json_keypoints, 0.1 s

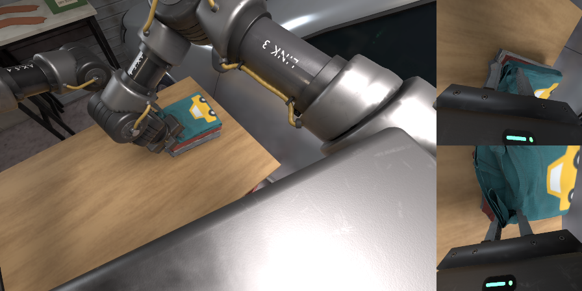R 480 -49 81, 29 -32 -90, 21 -90 38, 31. L 612 -16 81, 12 -36 -93, 21 -90 38, 32. Base. Head -25 60. Camera 110 -29 634, 45 -21 -87, -42 -91 0
{"right": {"points": [445.9, -11.4, 189.9, 475.1, -26.3, 71.6, 485.6, -72.4, 91.1]}, "left": {"points": [597.6, 26.8, 191.7, 617.6, -39.5, 90.3, 606.5, 7.0, 70.9]}, "base": [0.0, 0.0, 0.000], "head": [-0.438, 1.047]}

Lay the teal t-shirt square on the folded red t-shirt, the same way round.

{"right": {"points": [442.8, 2.1, 187.9, 471.6, -12.2, 69.4, 482.5, -59.0, 89.0]}, "left": {"points": [596.3, 39.8, 191.5, 616.1, -26.5, 90.1, 605.0, 19.9, 70.7]}}
